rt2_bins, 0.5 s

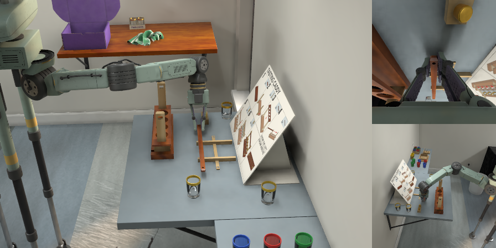R 820 8 36, 0 -34 -94, 100 0 0, 15. Base. Camera 746 -1567 942, 1 87 -49, 100 -3 -2

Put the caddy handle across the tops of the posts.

0 128 128 169 128 128 128 255 128 128 128
